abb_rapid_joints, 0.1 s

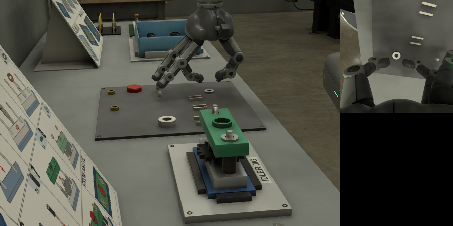R joints 8 10 -12 132 -8 45 -54, 419 -125 897, 0 0 -100, 94 34 0, 30, tips 0 -28 158, 30 125 157, 0 25 160, -30 124 157. Torso joints 695. Camera 372 994 1231, 12 -93 -35, -99 -12 -2
MoveAbsJ [7.8,9.9,-12.1,131.7,-8.1,44.9,-54.2], vmax, fine, tool0;
g_MoveTo 29.8;
Set_thumb [0.0,-27.9,157.8];
Set_index [30.3,124.6,157.1];
Set_middle [0.0,25.2,159.7];
Set_ring [-30.3,124.4,156.8];
Set_torso [695.4];

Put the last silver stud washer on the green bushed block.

MoveAbsJ [8.0,12.1,-11.8,132.4,-6.4,41.7,-53.9], vmax, fine, tool0;
g_MoveTo 29.7;
Set_thumb [0.0,-28.2,157.8];
Set_index [30.3,123.9,156.9];
Set_middle [0.0,24.9,159.6];
Set_ring [-30.3,124.2,157.1];
